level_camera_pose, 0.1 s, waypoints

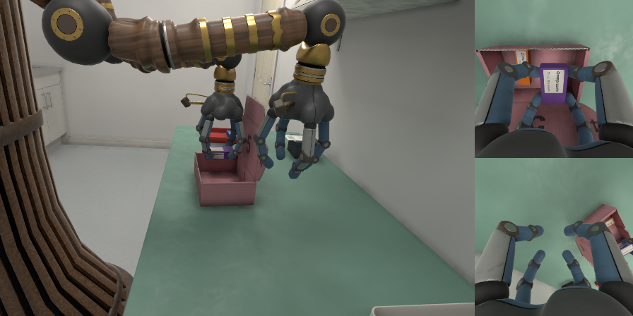R 134 224 591, -5 99 10, -20 -11 97, 64, tips 0 -42 179, 41 0 179, 0 41 179, -42 0 179. L -28 298 837, 0 100 1, -83 -1 55, 72, tips 0 46 178, 46 -1 177, 2 -45 178, -45 1 178. Base. Camera 1266, 3 36 93, 100 -9 0
R534556398495599510480489597064t500500500i500500500m500500500r500500500 L493574459500600501417499555072t500500500i500500500m500500500r500500500 B500500500

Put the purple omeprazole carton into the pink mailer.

R534556398495599510481489598064 L494575458500600500417500555057t500493498i494507498m493508498r507493498
